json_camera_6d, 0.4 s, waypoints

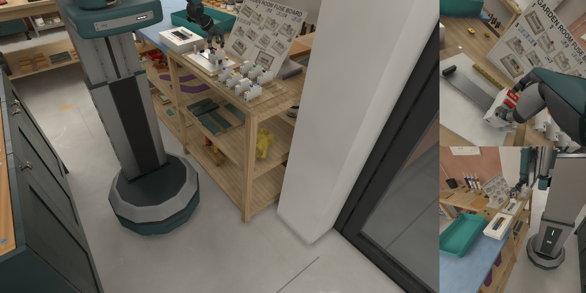R -13 -489 1306, 3 73 69, 83 -40 39, 27, tips 14 16 124, 15 70 125, 7 46 63. Base. Camera 1486, -3 -73 -68
{"arm": {"position": [-0.013, -0.489, 1.306], "rotation": [-0.556, -0.560, 0.614, 0.831, -0.398, 0.389], "gripper": 0.027, "thumb": [0.014, 0.016, 0.124], "index": [0.015, 0.070, 0.125], "middle": [0.007, 0.046, 0.063]}, "base": [0.000, 0.000, 0.000]}

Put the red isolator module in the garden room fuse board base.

{"arm": {"position": [-0.012, -0.475, 1.316], "rotation": [-0.555, -0.560, 0.615, 0.831, -0.398, 0.388], "gripper": 0.012, "thumb": [0.016, 0.032, 0.121], "index": [0.017, 0.054, 0.121], "middle": [0.007, 0.046, 0.063]}, "base": [0.000, 0.000, 0.000]}
